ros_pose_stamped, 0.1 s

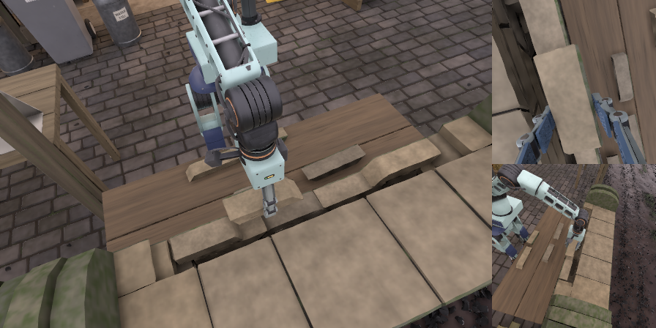R 620 -107 347, 0 0 -100, -100 0 0, 59. Base. Camera 918 -203 919, -57 13 -81, 36 93 -10
pose: {position: {x: 0.6203, y: -0.1074, z: 0.3466}, orientation: {x: -0.707, y: 0.707, z: 0.001, w: 0.001}}
gripper: {position: 0.0594}
base: {forward: 0.0000, left: 0.0000, turn_left: 0.000}

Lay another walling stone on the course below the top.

pose: {position: {x: 0.6314, y: -0.0996, z: 0.3496}, orientation: {x: -0.707, y: 0.707, z: -0.002, w: 0.004}}
gripper: {position: 0.0446}
base: {forward: 0.0001, left: 0.0000, turn_left: 0.000}
